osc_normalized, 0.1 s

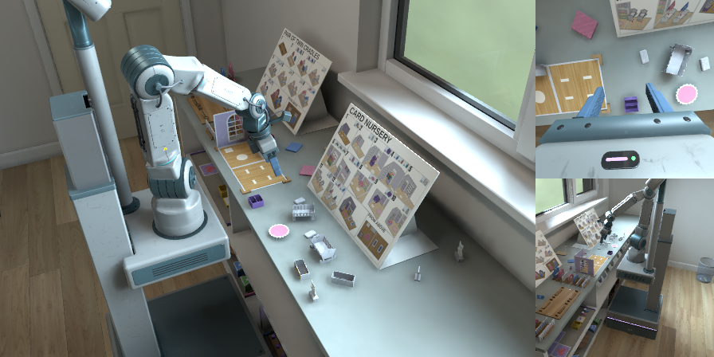R 365 -4 844, 26 0 -97, -5 -100 -1, 70. Base. Camera -110 -1229 1710, 29 77 -57, 92 -38 -5

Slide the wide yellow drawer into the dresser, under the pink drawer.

[-0.019, -0.148, -0.017, 0.006, -0.007, -0.007, -0.27, 0.000, 0.000, 0.000]
